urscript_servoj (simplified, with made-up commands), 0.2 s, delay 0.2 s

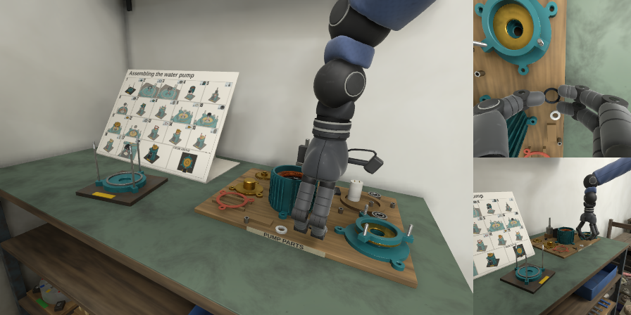R joints 74 74 -105 106 -62 -12 -41, 565 -569 44, 0 0 -100, -94 33 0, 19, tips 0 -23 159, 15 19 160, -15 18 160. Torso joints 883. Base. Camera 141 -498 303, 93 20 -30, 22 -97 4
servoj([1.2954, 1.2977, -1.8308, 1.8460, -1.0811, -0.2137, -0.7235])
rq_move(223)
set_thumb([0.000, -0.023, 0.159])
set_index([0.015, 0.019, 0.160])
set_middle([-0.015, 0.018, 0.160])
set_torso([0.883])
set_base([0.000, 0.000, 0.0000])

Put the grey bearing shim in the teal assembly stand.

servoj([1.3017, 1.2965, -1.8261, 1.8569, -1.0962, -0.2132, -0.7146])
rq_move(247)
set_thumb([0.000, -0.020, 0.158])
set_index([0.015, 0.015, 0.159])
set_middle([-0.015, 0.015, 0.159])
set_base([0.000, 0.000, -0.0003])
